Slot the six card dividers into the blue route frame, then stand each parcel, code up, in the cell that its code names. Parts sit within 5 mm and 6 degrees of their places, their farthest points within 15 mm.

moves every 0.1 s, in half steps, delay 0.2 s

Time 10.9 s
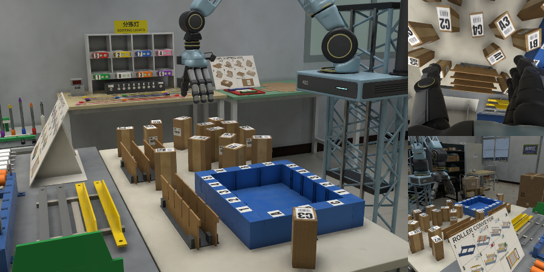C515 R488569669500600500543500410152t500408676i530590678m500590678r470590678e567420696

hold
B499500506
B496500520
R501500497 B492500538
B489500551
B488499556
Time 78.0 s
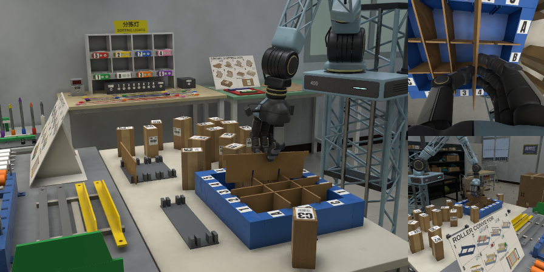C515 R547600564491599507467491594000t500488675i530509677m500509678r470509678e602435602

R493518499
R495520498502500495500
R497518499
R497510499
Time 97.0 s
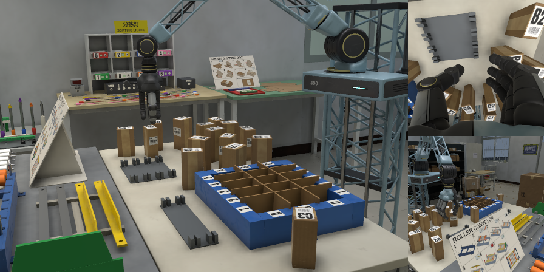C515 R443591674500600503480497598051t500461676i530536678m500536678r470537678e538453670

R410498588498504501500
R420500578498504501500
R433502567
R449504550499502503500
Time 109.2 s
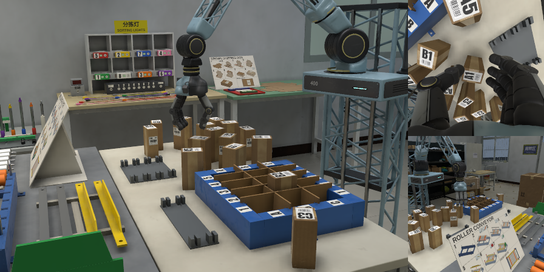C515 R485590636500600499403500524051t500462676i530536679m500536679r470537678e554435672

R419496614501468502500e471534581
R419498614501466502500e474540578
R419498614500466500500e473544576
R419500612500468500500e473548572
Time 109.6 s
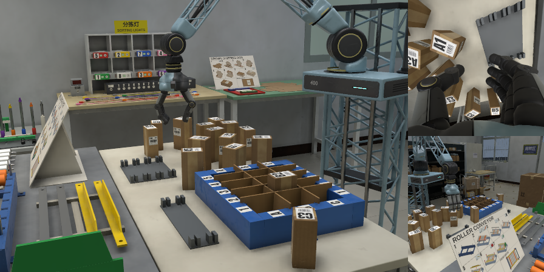C515 R468589660500600499400500500051t500462676i530536679m500536679r470537678e547441689

R422500608501470502500e475550566
R431504595501472502500e477550556
R441504583501476502500e479546547
R453508563501482502500e483538533
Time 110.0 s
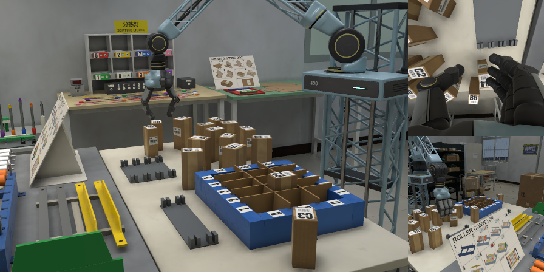C515 R451589683501600499403500477051t500462676i530536679m500536679r470537678e541451705

R466510548501486502500e486532525
R480518528
R491526513501496502500
R498528501
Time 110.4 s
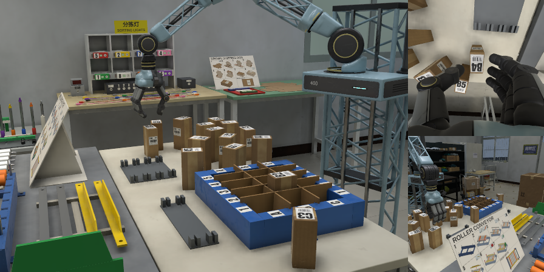C515 R441591698500600499407500463051t500462676i530536679m500536679r470537678e538460713

R499524498
hold
hold
R502500499
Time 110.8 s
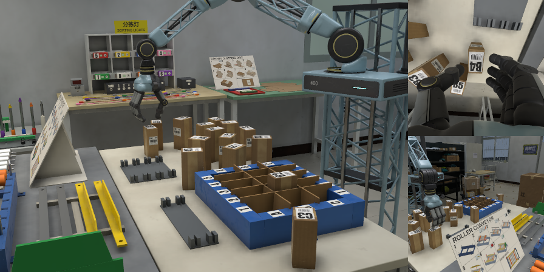C515 R439596699500600499408500461051t500462676i530536679m500536679r470537678e536463714

hold
R500500500
hold
hold
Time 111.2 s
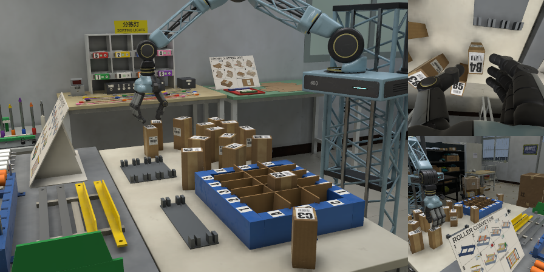C515 R440596699500600500408500461051t500462676i530536679m500536679r470537678e535464714

R500498500
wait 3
R500512500
R498524501
R498538501
R498546501
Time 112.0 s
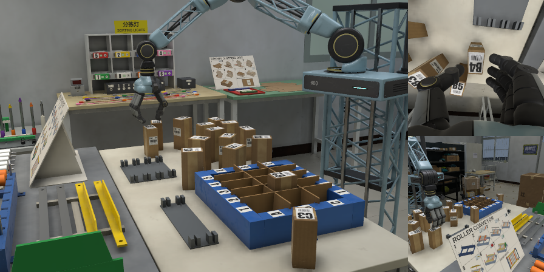C515 R439598699500600500408500461051t500462676i530536679m500536679r470537678e535464714

R501548502
R501544502t500502500i500497500m500497500r500498500
R500532500t500505500i500494500m500494500r500494500
R499520498
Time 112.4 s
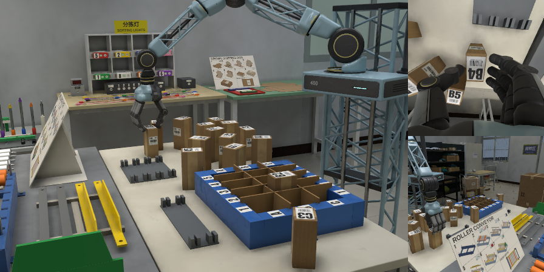C515 R439607700500600500408500461051t500462676i530536679m500536679r470537678e532469713

Rt500505500i500494500m500494500r500494500
R502504499t500502500i500499500m500499500r500499500
Rt500504499i500498499m500498499r500498499
Rt500507498i500496499m500496499r500497499
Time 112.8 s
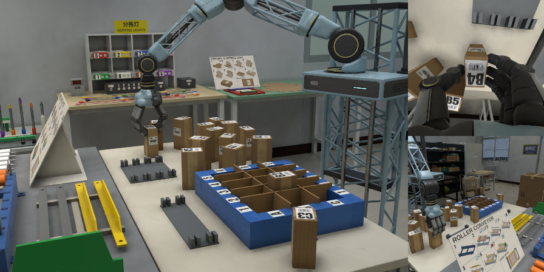C515 R439611700500600500408500461042t500466676i530531679m500531679r470531678e531472713

R500500500t500510497i500495498m500495498r500495498
Rr500496499
R500492500i500494499m500494499r500495499
R500478500t500509498m500495499
R503452496e514476506
R505424493e524456504
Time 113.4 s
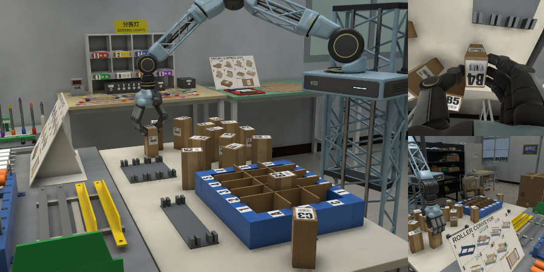C515 R439611700500600500408500461039t500467675i530530678m500530678r470530678e531472713

R513400482500494500500
R528386466499488498500
R543390447499482498500
R556404429499476498500
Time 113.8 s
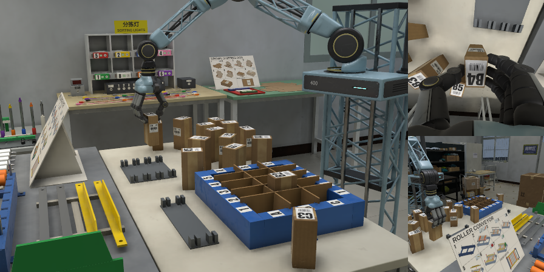C515 R441594697499600500409499459039t500467675i530529678m500530678r470530678e536463713

R568424412499472498500e550428475
R575442404502468499500e547436474
R580458400502466499500
R582472396499464498500
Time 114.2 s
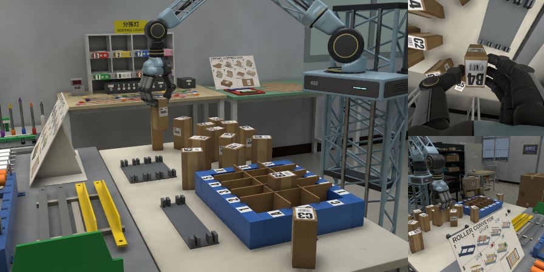C515 R453575682499600499417499444039t500467675i530529678m500530678r470530678e546446709

R583484394499464498500
R583492394499464498500
R584494391499464498500e522474469
R584496391499464498500e518478469
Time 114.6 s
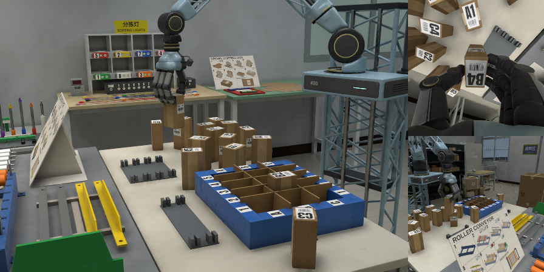C515 R470570661499600500434499425039t500467675i530529678m500530678r470530678e555435702

R583496394499464498500e516480465
R583496394499464498500e515482463
R583496394499464498500e514484462
R583496394499464498500e511486459
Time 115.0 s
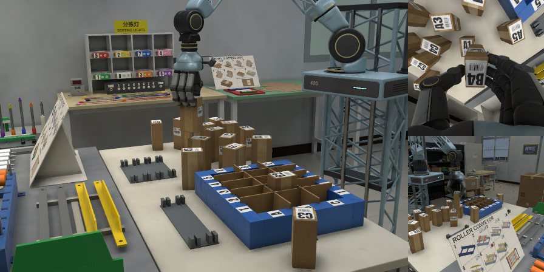C515 R487570638499600500456500410039t500467675i530529678m500530678r470530678e560430694

R583496394499464498500e508490458
R584496395500464500500e507494456
R583496394500464500500
R583498394499464498500
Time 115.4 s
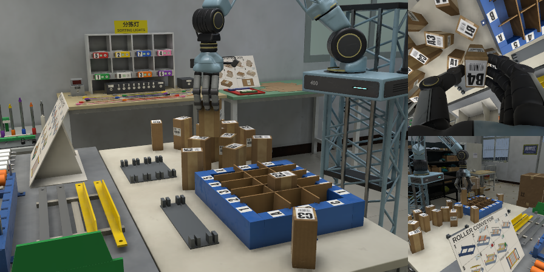C515 R505569616500600500481500402039t500467675i530529678m500530678r470530678e562426686

R583502394499464498500
R583506394499466498500e494508447
R582508396498466501500e488514445
R576516402498466501500
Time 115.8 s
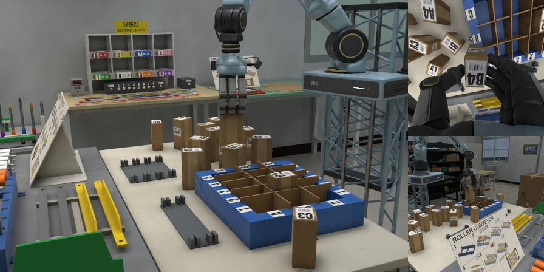C515 R520569597500600500503500400039t500467675i530529678m500530678r470530678e563426675

R567524415499470498500
R556534429499476498500
R538542452500484500500
R521550476498492501500
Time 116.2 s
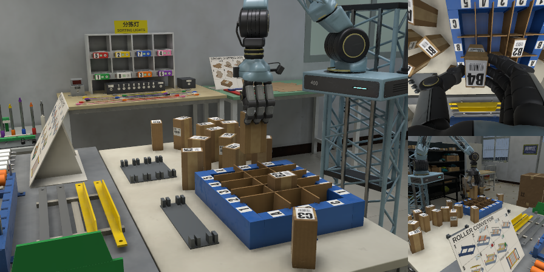C515 R536572577500600500527500404039t500467675i530529678m500530678r470530678e561429663

R507546492
R502534499
R500516500
R500506500
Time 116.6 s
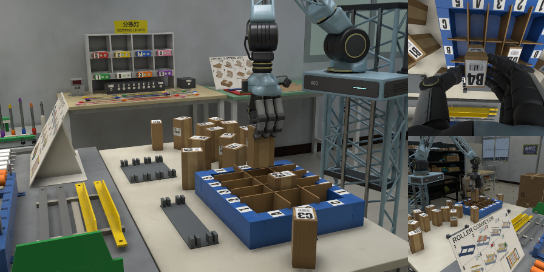C515 R541583570500600500534500406039t500467675i530529678m500530678r470530678e557435654

hold
hold
hold
R499510503501500497500
R497528504499500494500
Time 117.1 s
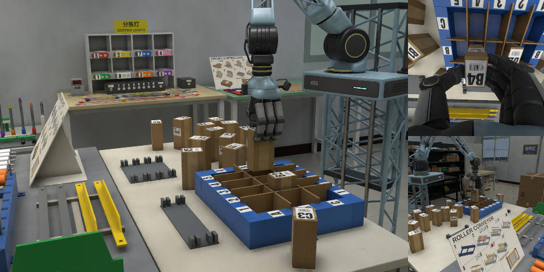C515 R541584570500600500534500406039t500467675i530529678m500530678r470530678e556436653

R496556502e466538490
R498574501e466544477
R502578499e472544467
R503572501e479538466
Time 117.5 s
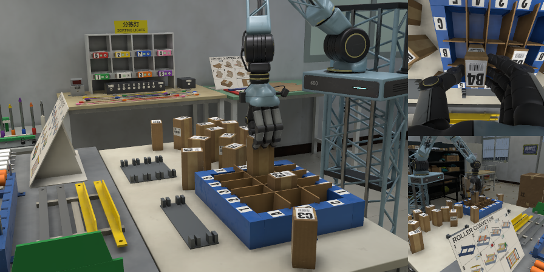C515 R541590571502600499534499406039t500467675i530529678m500530678r470530678e552440653

R501556502e484530472
R501540502e490522480
R500526500e494514487
R502518499
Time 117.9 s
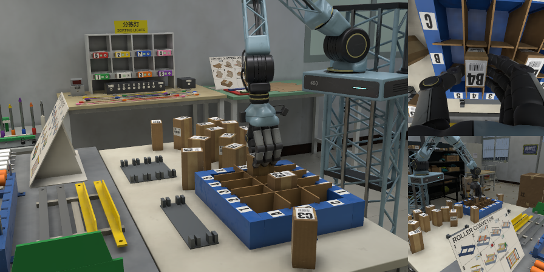C515 R541606571503600499534499406039t500467675i530529678m500530678r470530678e547448646

R502508499
hold
hold
R499502503t500507499i500496499m500496500r500497500
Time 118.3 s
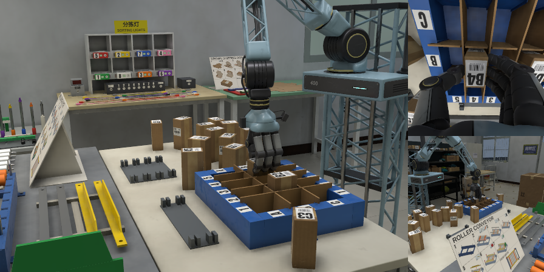C515 R541609570502600499534499406039t500467675i530529678m500530678r470530678e546451644

Rt500502500i500499500m500499500r500499500
R500502500t500499500i500501500m500501500r500501500
hold
Rt500499500i500501500m500501500r500501500
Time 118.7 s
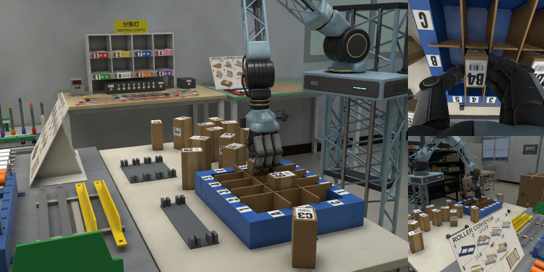C515 R541609571502600499534498406040t500467676i530530679m500530678r470530678e546451644

Rt500499500i500501500m500501500r500501500
Rt500497500i500503500m500503500r500503500
Rt500496500
Rt500497500i500503500m500503500
R500492500t500499500i500503500r500502500
R500480500
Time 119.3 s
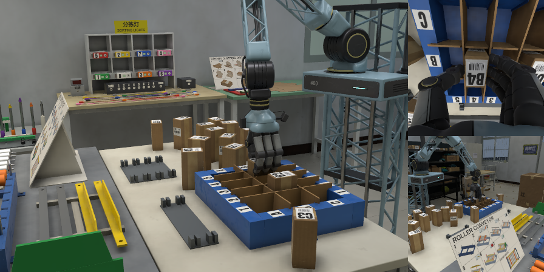C515 R541610571502600499534499406046t500464676i530533679m500533678r470534678e546451644

R500460500t500498500i500504500m500503500r500503500
R501438502t500494500i500506500m500507500r500506500
R494428510t500491500i500509500m500510500r500509500
R484436526t500488500i500511500m500511500r500511500
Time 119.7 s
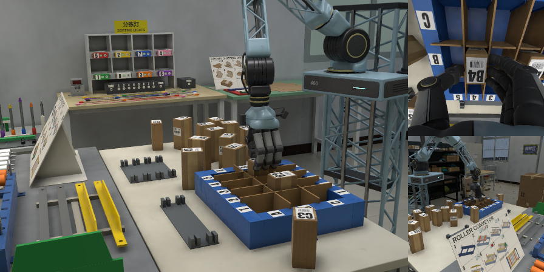C515 R541607571502600499534499406049t500462676i530536679m500535678r470535678e547448646

R467454550502502499500t500488500i500511500m500511500r500512500e505474560
R450476579502504499500e496482573
R438490600500504500500e494488581
R432496610500504500500
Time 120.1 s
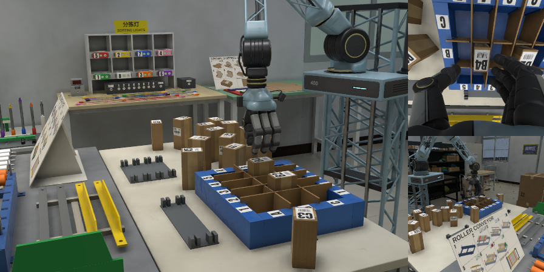C515 R538593576502600499533499406072t500452676i530547679m500547678r470547678e551440655

R429496614500504500500
R430498615
R428498616500504500500e497498584
R428496614e499502583
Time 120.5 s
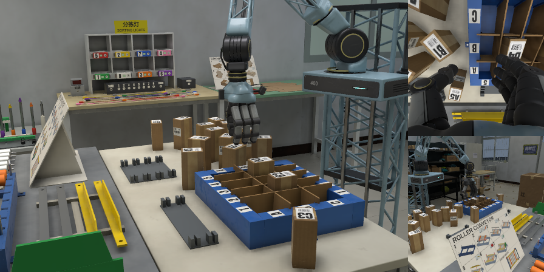C515 R524591597502600499531499405081t500447676i530551679m500551678r470551678e550438672

R428496614503504501500e500504580
R430498615503504501500
R429498614501506502500
R429498614
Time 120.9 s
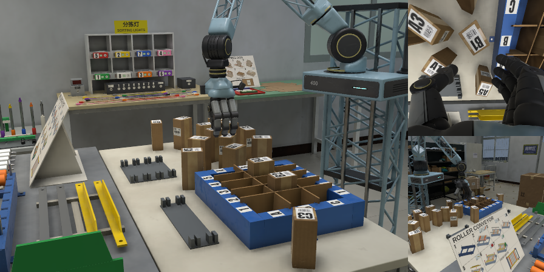C515 R509591621502600499529499404081t500447676i530551679m500551678r470551678e550438690

R429496614501504502500e503516572
R428496614503504501500
R428498616500504500500
R429498614500504500500
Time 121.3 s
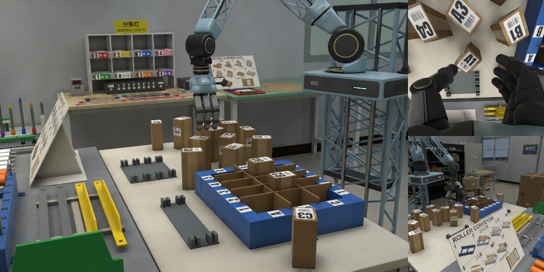C515 R494590645501600499526499403081t500447676i530551679m500551678r470551678e551440706

R429496614501504502500e502526562
R429496614503504501500e500528558
R428498616501504502500e498532555
R428498614501504502500e496534551
